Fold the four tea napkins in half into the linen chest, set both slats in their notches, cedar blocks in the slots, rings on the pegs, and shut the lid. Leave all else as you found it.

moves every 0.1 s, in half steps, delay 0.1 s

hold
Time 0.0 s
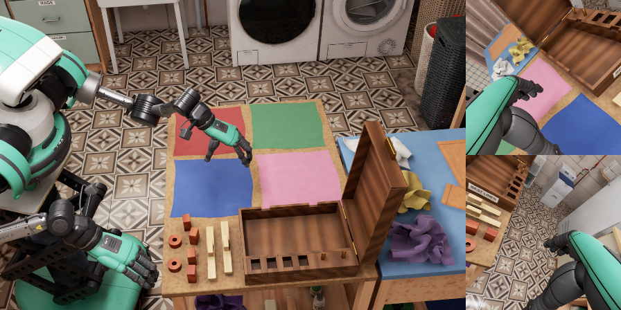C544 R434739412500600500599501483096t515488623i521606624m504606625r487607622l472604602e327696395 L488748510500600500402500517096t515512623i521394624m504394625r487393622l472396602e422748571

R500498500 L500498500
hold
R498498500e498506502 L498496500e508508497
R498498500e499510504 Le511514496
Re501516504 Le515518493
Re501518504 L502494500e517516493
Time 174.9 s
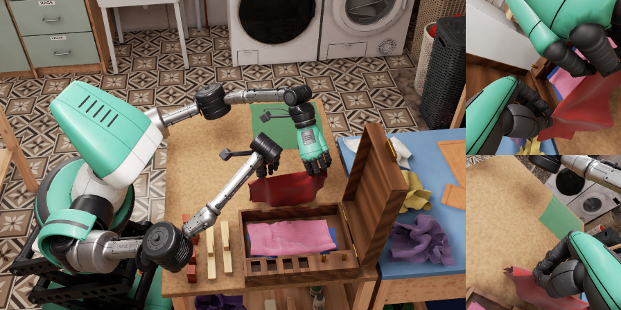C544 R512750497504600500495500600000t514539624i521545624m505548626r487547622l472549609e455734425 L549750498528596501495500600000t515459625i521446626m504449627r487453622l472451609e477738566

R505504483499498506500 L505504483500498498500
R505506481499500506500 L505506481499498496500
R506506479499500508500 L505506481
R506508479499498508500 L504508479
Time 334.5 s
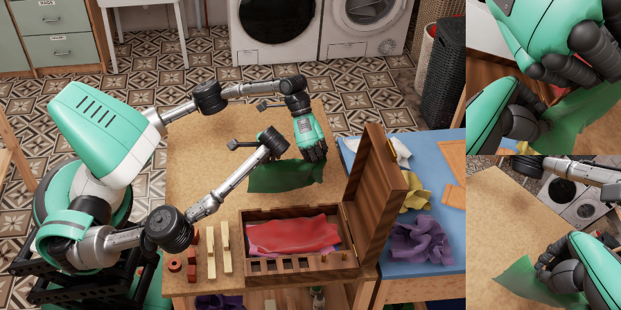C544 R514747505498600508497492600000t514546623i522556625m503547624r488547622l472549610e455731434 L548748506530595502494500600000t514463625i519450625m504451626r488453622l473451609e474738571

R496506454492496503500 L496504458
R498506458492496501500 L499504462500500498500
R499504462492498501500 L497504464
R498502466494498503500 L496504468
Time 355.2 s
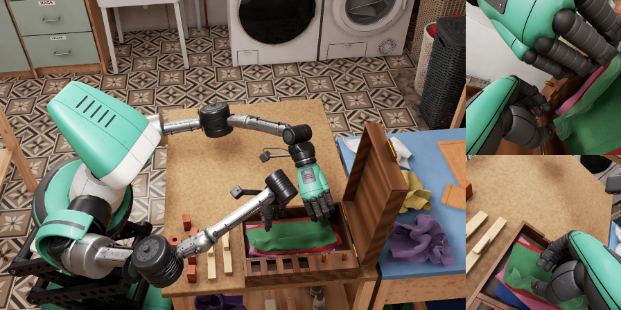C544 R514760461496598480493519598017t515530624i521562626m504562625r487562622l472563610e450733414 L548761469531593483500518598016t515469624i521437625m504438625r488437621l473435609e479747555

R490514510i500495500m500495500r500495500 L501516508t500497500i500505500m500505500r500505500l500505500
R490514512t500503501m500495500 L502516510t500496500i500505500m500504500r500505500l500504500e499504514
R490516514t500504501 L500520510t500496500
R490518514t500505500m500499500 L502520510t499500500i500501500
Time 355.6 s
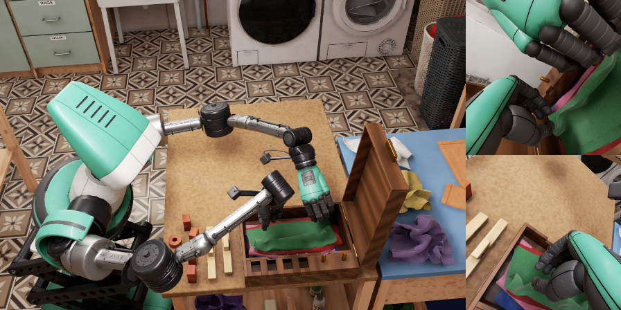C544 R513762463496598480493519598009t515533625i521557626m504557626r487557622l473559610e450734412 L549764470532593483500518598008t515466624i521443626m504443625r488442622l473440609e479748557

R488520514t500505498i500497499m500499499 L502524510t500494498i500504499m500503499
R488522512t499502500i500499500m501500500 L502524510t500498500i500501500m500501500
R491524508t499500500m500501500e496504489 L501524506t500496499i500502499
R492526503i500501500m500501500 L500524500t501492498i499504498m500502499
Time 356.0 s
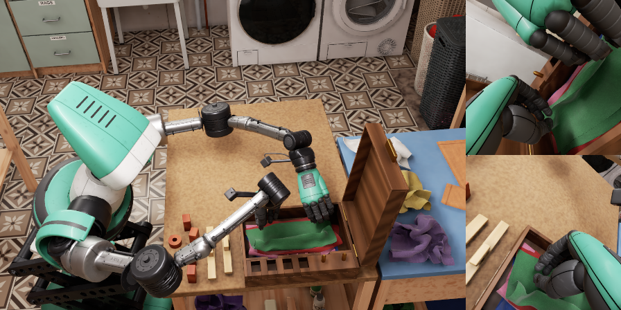C544 R510768466496598480493519598004t515537624i521556626m504556625r487557622l473559610e450736410 L549770472531593483500518598001t515462624i521445625m504444625r488443621l473441609e479751560

R494526499 L502526498t500501501i500498500m500499500
R493528497 L501526496i500497501
R495524493 L501524492
R496518487 L502520487
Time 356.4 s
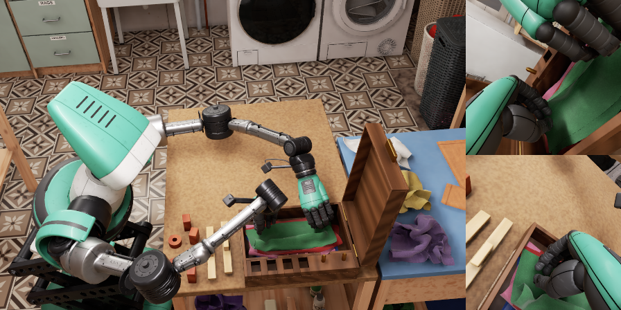C544 R509774466496598480493519598004t515537624i521556625m504557625r487557622l473559610e449739407 L549775471531593483500518598003t515462624i521444625m504444625r488443621l473441609e480754560

R498510478 L501512482
R499508474 L500508476
R501508471 L499504474
R501508471 L501504473
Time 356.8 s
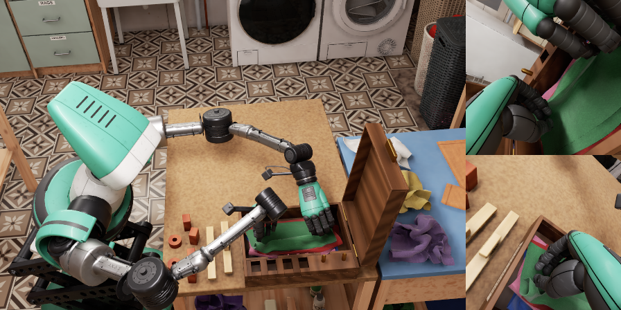C544 R509776461496598481493519598004t515537624i521556625m504557625r487557622l473559610e448740404 L550777467531593483500518598003t515462625i521444625m504444625r488443621l473441609e480755557

R499506474498500500500 L501502473498500500500
R500506476e492498489 L500502476
R500506478498500498500e494498491 L500502478498500498500
R500506480e494500491 L500502480
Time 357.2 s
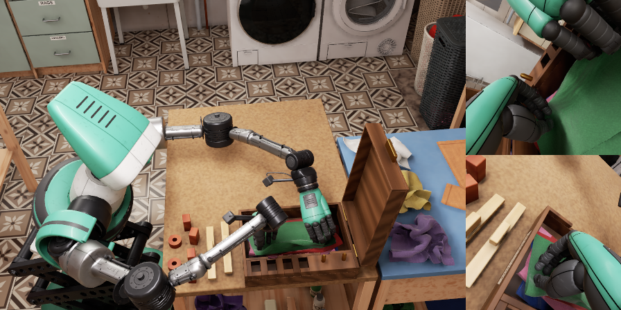C544 R509777456496598480493520598004t515537624i521556625m504557625r487557622l473559610e446741402 L550778462531593482500519598003t515462625i521444625m504444625r488443621l473441609e480755552

R500506480 L499502482
R501506482 L499502482
R501506484 L501504484
R500506488 L501502486
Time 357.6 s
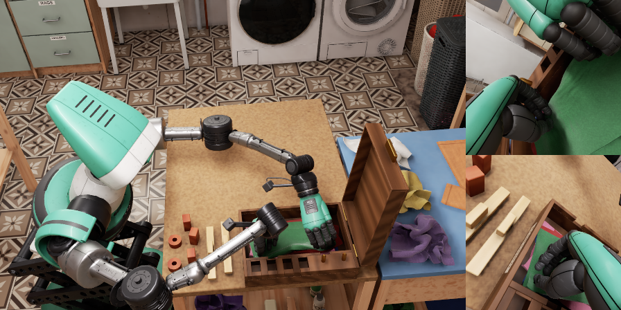C544 R510779452496598479493520598004t515537624i521556625m504557625r487557622l473559610e445742400 L550779458531593482500519598003t515462625i521444625m504444625r488443621l473441609e480755548

R499502492
hold
hold
R500500500
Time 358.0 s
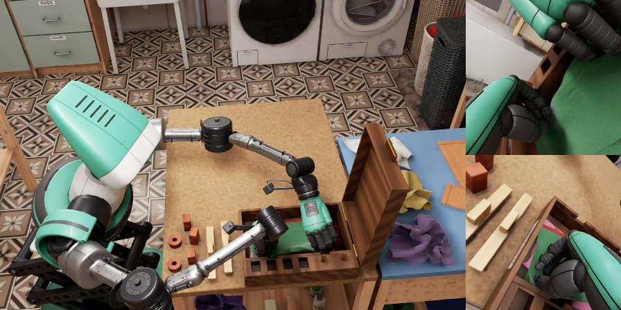C544 R510779450496598479493521598004t515538624i521556625m504557625r487557622l473559610e444742399 L550779457532593482500519598003t515462625i521444625m504444625r488443621l473441609e480755547

R500498500 L498498500
R500486500 L498486500
R498472502t501499500 L500474502
R497462507 L499462506
R498456511 L498458513
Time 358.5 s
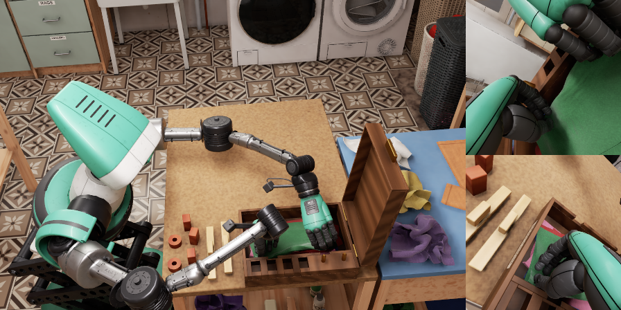C544 R510777450496598479494520598004t515537624i521556625m504557625r487557622l473559610e445741399 L550777457532593482500519598003t515462625i521444625m504444625r488443621l473441609e480754546

R499452514 L499454518e498474511
R499452518e506472523 L498454521e498474511
R499452518t500501500 L498454521e497478509
R497454517 L497456519e497480507
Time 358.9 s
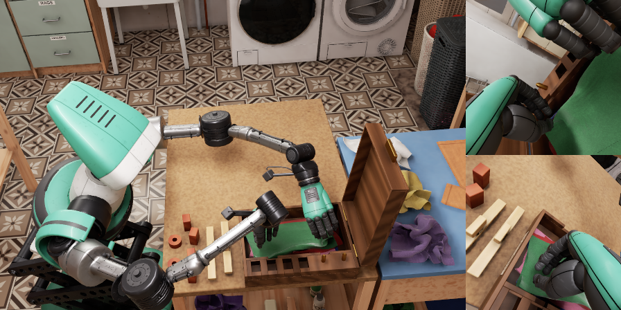C544 R510766454496598479493520598005t515537624i521556625m504557625r487557622l473559610e446735404 L550766460532593482500519598003t515462625i521444625m504444625r488443621l473441609e479748548

R496462513 L499464518e497484507
R500468512 L501470514e497486505
R499480508 L499482508
hold
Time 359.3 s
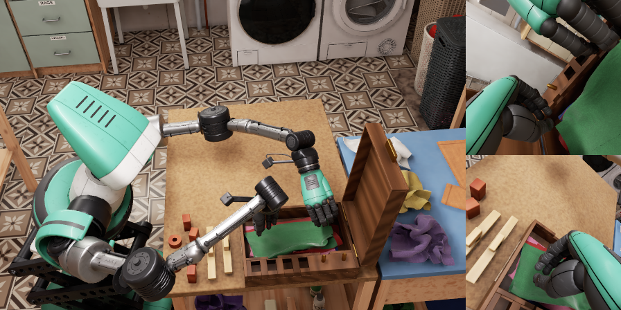C544 R509759456496598479493520598004t516538624i521556625m504557625r487557622l473559610e447733407 L550760464532593482500519598003t515462625i521444625m504444625r488443621l473441609e479745549

hold
R500500498
hold
hold
R494498499502506500500t499493500i500506500m500506500r500506500l500506500 L496496509
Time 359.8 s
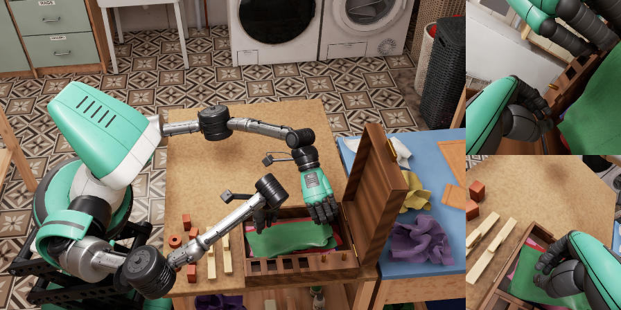C544 R509758456496598479493520598004t516538624i521556625m504557625r487557622l473559610e447733407 L550759464532593482500519598003t515462625i521444625m504444625r488443621l473441609e479745549

R490498500504512499500t499488500i500512500m500511500r500511500l500509500 L491494520502500502500
R486498499504518497500m500510500r500510500 L491494528502498502500
R484496499506520497500l500507500 L489492530502498502500
R484496499508524497500 L488492533504498501500
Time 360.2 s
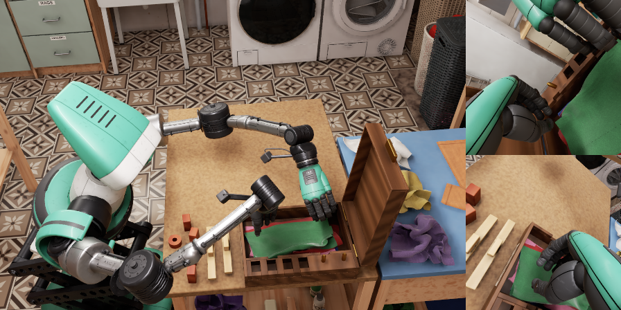C544 R507758456495598482503519598025t515527624i521567625m504567625r487567622l473567610e443733402 L548758468531593483499518598003t515462625i521444625m504444625r488443621l473441609e479745554

R484496499507524495500 L486492535
R481498497507526495500e469498463 L486492537504498501500
R479496498508528497500e463496462 L485490541504498501500
R477496498508530497500 L483488542504498501500
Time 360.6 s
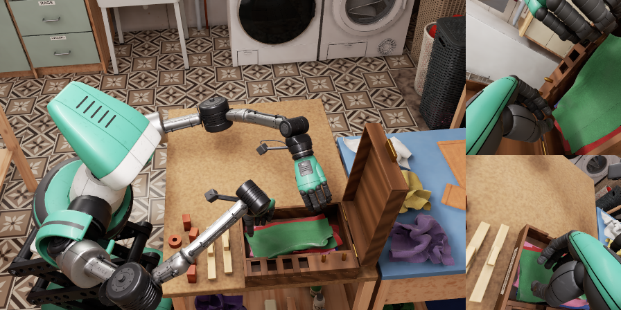C544 R504758456496599488522513597027t515526624i521568625m504568625r487568622l473571610e437733394 L546757476531594486498515599003t515462625i521444625m504444625r488443621l473441609e478745562

R477496498507530495500 L484490544504498501500
R477496496509532494500 L484490546507498503500e490490534
R475496496509532494500 L484490548e488490537
R475496498509532494500 L480490546504498501500
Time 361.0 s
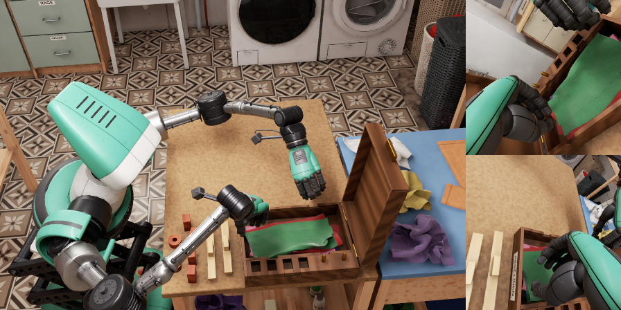C544 R499757456497600494544506590027t515526624i521568625m504568625r487568622l473571610e428733387 L543755486530595490496512599003t515462625i521444625m504444625r488443621l473441609e476743570

R475498498509534496500 L480494548504498501500
R475500498508534497500 L480496548503498504500
R475504498506534497500 L478496549
R476508500504536497500 L478496549501498504500
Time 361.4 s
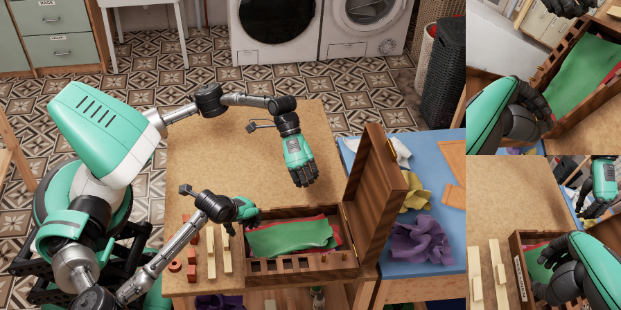C544 R495757456500600500562500578027t515526624i521568625m504568625r487568622l473571610e422734382 L539754494530595492495510599003t515462625i521444625m504444625r488443621l473441609e474744577

R474510501502536498500 L478496549
R473510499500534498500e470490489 L478498549502498502500
R475510498500534498500 L478498549502496502500
R478510500502534498500 L478496545501496504500
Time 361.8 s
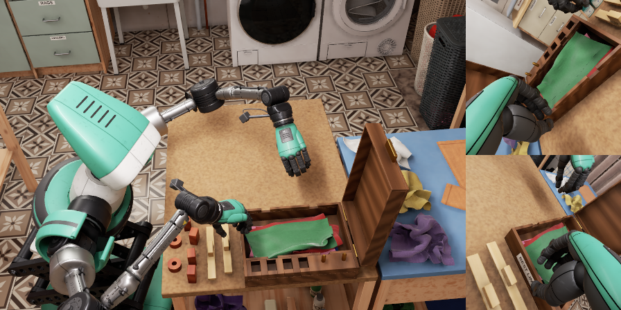C544 R489759456502600501580498560027t515526624i521568625m504568625r487568622l473571610e416733379 L534754505528596493494509599003t515462625i521444625m504444625r488443621l473441609e470746586

R478510500502532498500 L480498544501498504500e479500532
R478508500500530498500e495504495 L481498542e479498532
R478508500500530500500 L481496540502498502500
R480508500502528500500 L483498540
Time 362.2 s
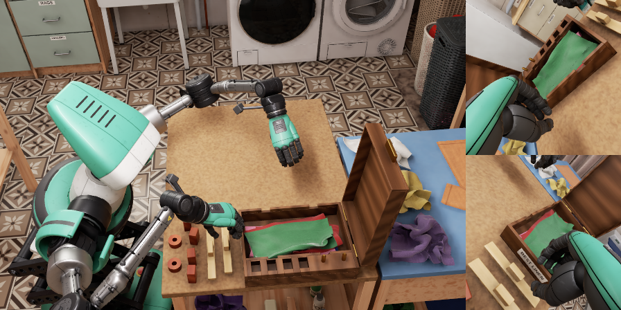C544 R484761456504600501593496536027t515526624i521568625m504568625r487568622l473571610e412733378 L530753515527596495491508599003t515462625i521444625m504444625r488443621l473441609e464746595

R482508499502526498500 L484498537500498502500
R484506501500524498500e502498502 L484498533
R484506501500524500500e511504502 L485498531501498504500
R486506501500520500500 L489498526
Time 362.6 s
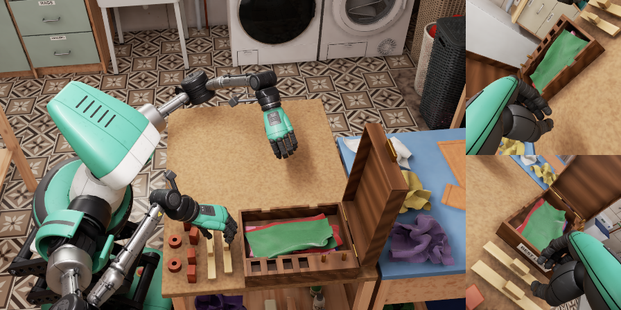C544 R481763456505600501598495518027t515526624i521568625m504568625r487568622l473571610e412733378 L526753523526596495490507599003t515462625i521444625m504444625r488443621l473441609e460747600

R488504500500516500500 L490498522
R492502499500510500500 L492500514
hold
hold
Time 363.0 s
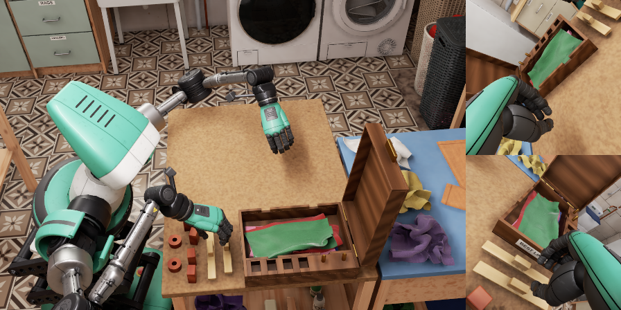C544 R479764456505600501600495507027t515526624i521568625m504568625r487568622l473571610e413733378 L524753527525597496489507599003t515462625i521444625m504444625r488443621l473441609e459748601

hold
R500502500 L500500500
Le498494500
Re496488501 L500502500e494486501
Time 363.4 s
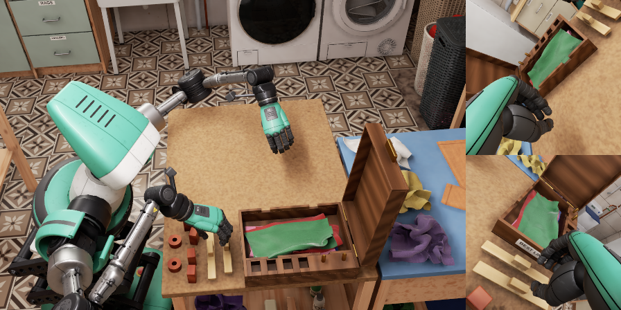C544 R479764455505600501600495508027t515526624i521568625m504568625r487568622l473571610e413733378 L525753527525597496489507599003t515462625i521444625m504444625r488443621l473441609e459748601

Re492480501 Le491480504
R498502500e490474500 Le487474504
Re490472500 L500504500e487472504
Re488466502 Le482464503
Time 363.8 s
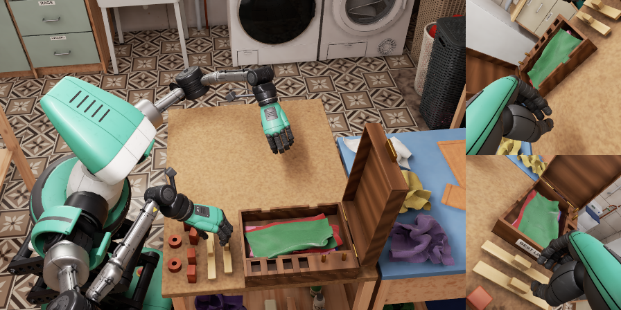C544 R479764455505600501600495508027t515526624i521568625m504568625r487568622l473571610e411727378 L525753527525597496489507599003t515462625i521444625m504444625r488443621l473441609e456742602

Re490466502 Le484466503
Re489460504 Le482460503
Re491460504 L500504500502500500500e484460503
R500500500e492462503 Le484464501
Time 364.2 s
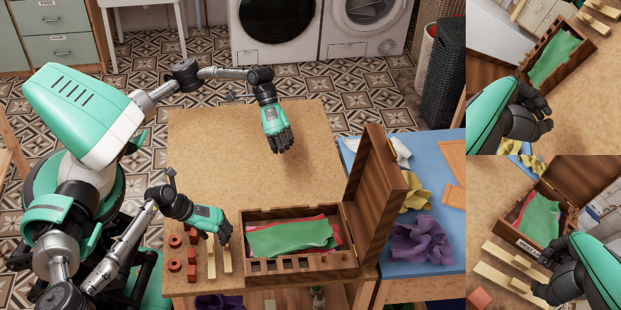C544 R479764455505600501600495508027t515526624i521568625m504568625r487568622l473571610e409722378 L525753527525597496489507599003t515462625i521444625m504444625r488443621l473441609e453736603

Re493460505 L500500500e484462501
Re493458505 L498498500e484460501
R498500500e495462505 Le486462501
Re495468505 Le488466500
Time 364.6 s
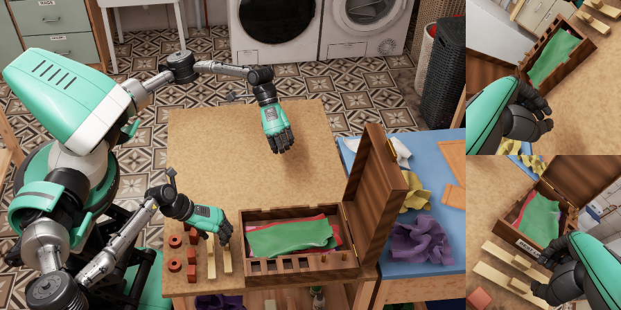C544 R479764455505600500600495508027t515526624i521568625m504568625r487568622l473571610e407711380 L525753527525597497489506599003t515462625i521444625m504444625r488443621l473441609e449726603

R500500500e497472505 L500500500e490472500
Re497476505 L500498500e492478499
R500496500e498480502 Le494480499
Re498486502 L498498500
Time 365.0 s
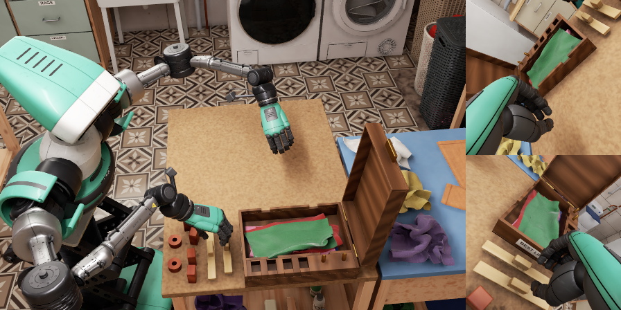C544 R479764456505600501600495508027t515526624i521568625m504568625r487568622l473571610e407707380 L525753527525597496489506599003t515462625i521444625m504444625r488443621l473441609e448721603

hold
L500498500
hold
hold
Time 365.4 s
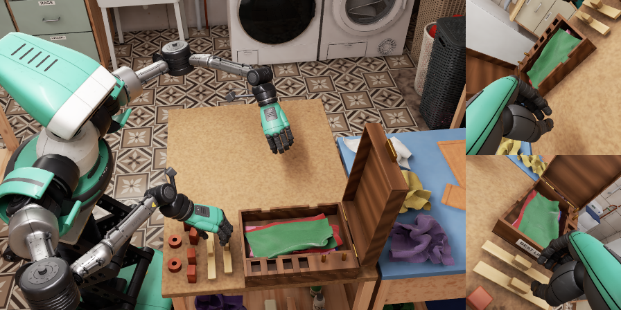C544 R479764456505600501600495508027t515526624i521568625m504568625r487568622l473571610e406705381 L525753527525597497489506599003t515462625i521444625m504444625r488443621l473441609e448720602

hold
R496502501
R494508501
R492514501
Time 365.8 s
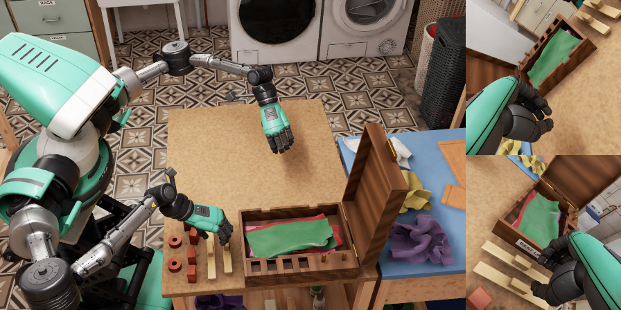C544 R478764456505600501600495508027t515526624i521568625m504568625r487568622l473571610e406705381 L525753527525597497489506599003t515462625i521444625m504444625r488443621l473441609e448720602

R490516500
R488518500
R488520500498500502500
R490522502
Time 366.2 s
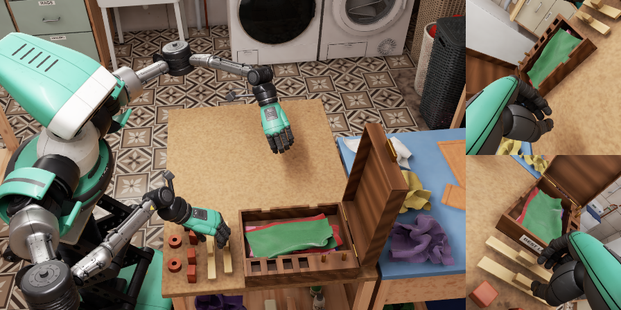C544 R476768456505600501600495508027t515526624i521568625m504568625r487568622l473571610e406707380 L525753527525597497489506599003t515462625i521444625m504444625r488443621l473441609e448720603

R492524501
R496524501
R498522500
R498520500
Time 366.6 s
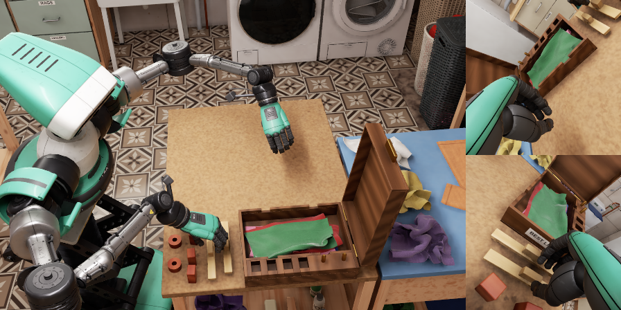C544 R475774456504600500600496508027t515526624i521568625m504568625r487568622l473571610e407709380 L525753527525597497489506599003t515462625i521444625m504444625r488443621l473441609e448720603

R500520500
R500518500
R500514498
R500506498
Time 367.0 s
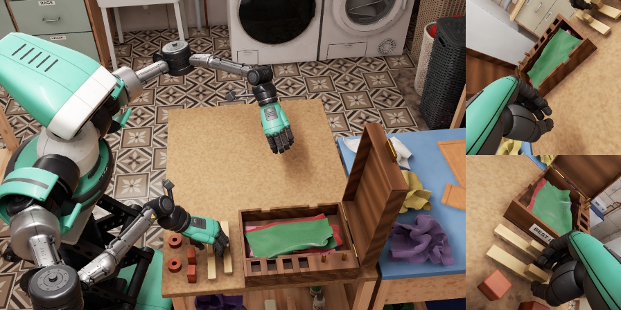C544 R475778456504600500600496508027t515526624i521568625m504568625r487568622l473571610e408711380 L525753527525597497489506599003t515462625i521444625m504444625r488443621l473441609e447720603

hold
hold
Rt500503500i500498500m500498500r500496500l500498500
Rt500505500i500496500m500496500r500494500l500496500
Ri500496500m500496500r500494500l500495500
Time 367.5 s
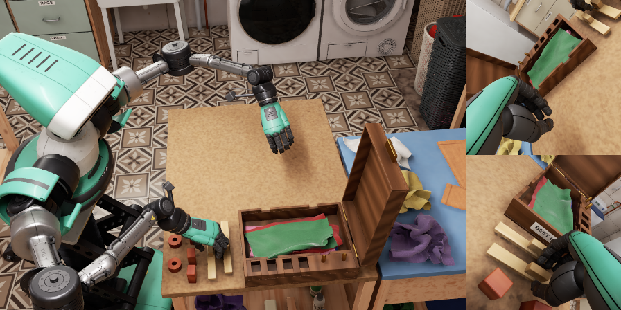C544 R475778456504600500600496508025t515527624i521567625m504567625r487566622l473570610e408711380 L525753527525597497489506599003t515462625i521444625m504444625r488443621l473441609e448720603

Rt500504500i500495500m500496500r500494500l500495500
Rt500503500i500495500m500496500r500494500l500494500
Rt500503500i500495500m500496500r500494499l500494500
Rt500504500i500495500m500496500r500494499l500494499
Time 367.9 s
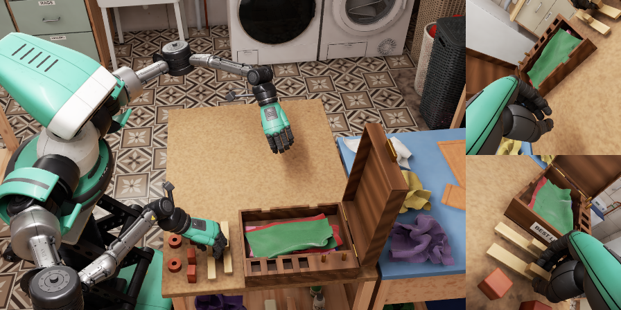C544 R475778456504600500600496508015t515532624i521562625m504562625r487559622l473564610e408711380 L525753527525597497489506599003t515462625i521444625m504444625r488443621l473441609e448720603

Rt500504500i500499500m500496500r500494500l500494499
Rt500499500m500498500l500494500
Rt501506498i500496498m500499499r500501500l500498500
Rt501513496i500492498m500498499r500502500
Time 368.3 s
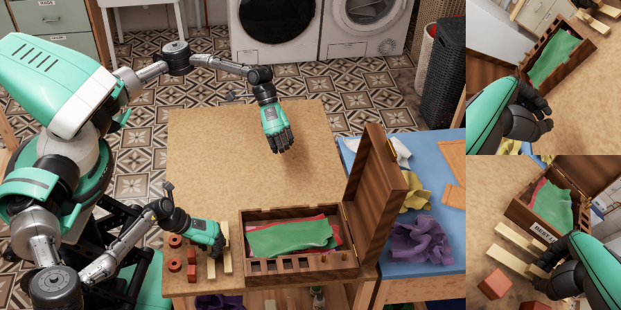C544 R475778456504600500600496508012t515533625i521560626m504559626r487552622l472556609e408711380 L525753527525597497489506599003t515462625i521444625m504444625r488443621l473441609e448720603

Rt502518494i500490497m500497498
Rm500496498
Ri499489496m500494497r500499500l500499500
hold
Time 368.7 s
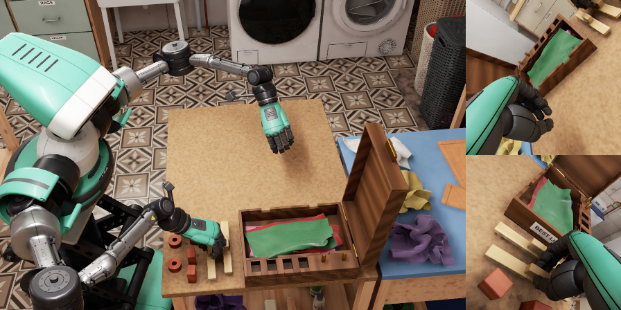C544 R475778456504600500600496508009t515535624i522559626m504560625r487554622l473556609e408711380 L525753527525597497489506599003t515462625i521444625m504444625r488443621l473441609e448720603

Rm501494498
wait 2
R498482500e496484501
R500466502
R505452503
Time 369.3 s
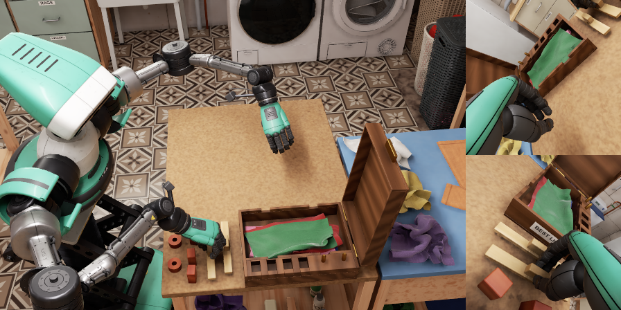C544 R475776456504600500600496508009t515535624i521559626m504560625r487553622l473555609e407709380 L525753527525597497489506599003t515462625i521444625m504444625r488443621l473441609e447719602

R511450504
R515444505
R521444506
R536454510
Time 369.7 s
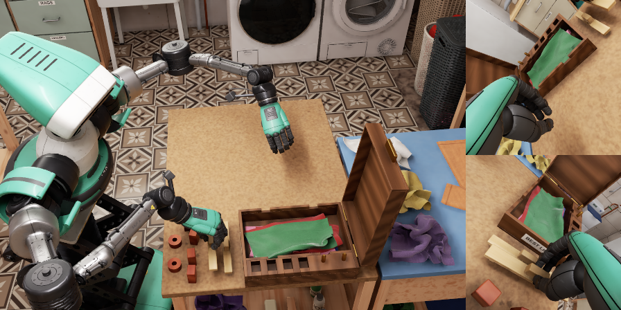C544 R477765457504600500600496508009t515535624i521559626m504560625r487553622l473555609e408705382 L525753527525597497489506599003t515462625i521444625m504444625r488443621l473441609e447719602

R555468514500502500500
R566476518500504500500e543476535
R572480517500504500500
R576484515
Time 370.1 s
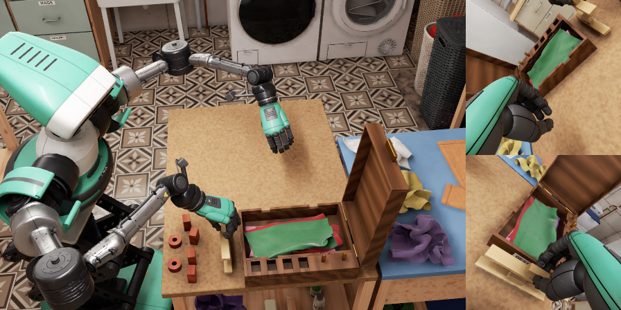C544 R487759459504600500600496506009t515535624i521559626m504560625r487553622l473555609e414702386 L525753527525597497489506599003t515462625i521444625m504444625r488443621l473441609e447719602

R577492512
R579496512
R581500510e542504541
R581502512e543504547
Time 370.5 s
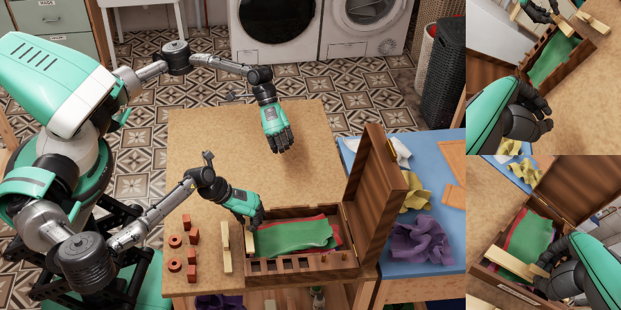C544 R506757462503600500600497505009t515535624i521559626m504560625r487553622l473555609e426701397 L525753527525597497489506599003t515462625i521444625m504444625r488443621l473441609e447719602

R581502510e541510545
R579502510e539512548
R577502508e538514550
R575498509e534514551
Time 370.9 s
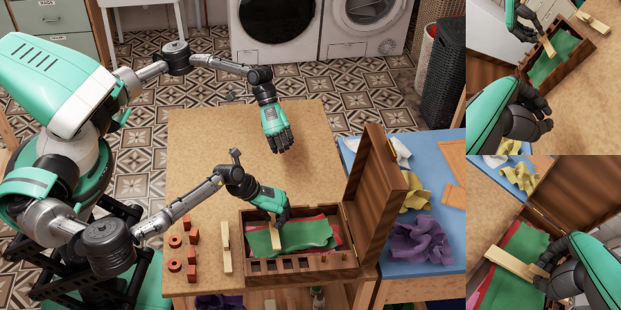C544 R523758465503600500600497506009t515535624i521559626m504560625r487553622l473555609e434703407 L525753527525597497489506599003t515462625i521444625m504444625r488443621l473441609e447720603

R571500509e532514555
R567506508
R564508507
R560512503
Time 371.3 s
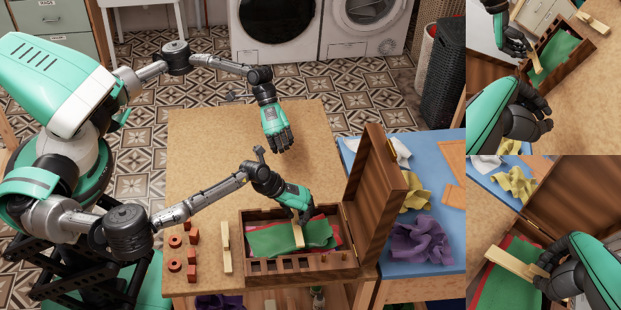C544 R538758467503600500600497506009t515535624i521559626m504560625r487553622l473555609e441707420 L525753527525597497489506599003t515462625i521444625m504444625r488443621l473441609e447719602

R553514501
R545514500
R537512501
R522508500
